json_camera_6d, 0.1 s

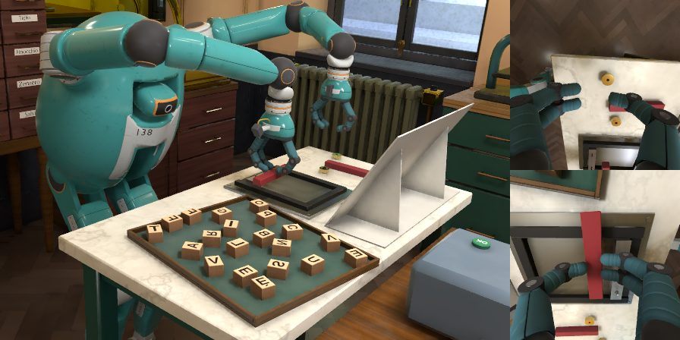R 42 6 1366, -7 94 34, -81 -25 53, 16, tips 0 -18 130, 12 15 131, -12 15 131. L 216 -114 1636, -7 93 35, 78 27 -57, 35, tips 0 26 130, 12 -26 131, -12 -26 131. Base. Camera 523, 6 -94 -34
{"right": {"position": [0.042, 0.006, 1.366], "rotation": [-0.583, 0.240, -0.776, -0.810, -0.250, 0.531], "gripper": 0.016, "thumb": [0.000, -0.018, 0.130], "index": [0.012, 0.015, 0.131], "middle": [-0.012, 0.015, 0.131]}, "left": {"position": [0.216, -0.114, 1.636], "rotation": [0.625, -0.235, 0.744, 0.778, 0.269, -0.568], "gripper": 0.035, "thumb": [0.000, 0.026, 0.130], "index": [0.012, -0.026, 0.131], "middle": [-0.012, -0.026, 0.131]}, "base": [0.000, 0.000, 0.000]}

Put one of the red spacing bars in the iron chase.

{"right": {"position": [0.072, 0.007, 1.385], "rotation": [-0.617, 0.232, -0.752, -0.785, -0.252, 0.566], "gripper": 0.002, "thumb": [0.000, -0.008, 0.124], "index": [0.012, 0.007, 0.127], "middle": [-0.012, 0.008, 0.127]}, "left": {"position": [0.216, -0.114, 1.636], "rotation": [0.625, -0.234, 0.745, 0.778, 0.269, -0.568], "gripper": 0.035, "thumb": [0.000, 0.027, 0.130], "index": [0.012, -0.026, 0.131], "middle": [-0.012, -0.026, 0.131]}, "base": [0.000, 0.000, 0.000]}
